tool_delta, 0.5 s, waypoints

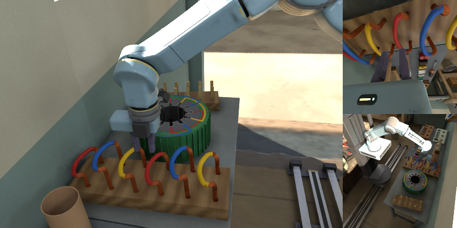R -82 413 501, 0 100 0, 98 0 -21, 25. Base. Camera 561, -4 55 84, 100 8 0

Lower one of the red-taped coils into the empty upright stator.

R499495561500500500500 B500500500
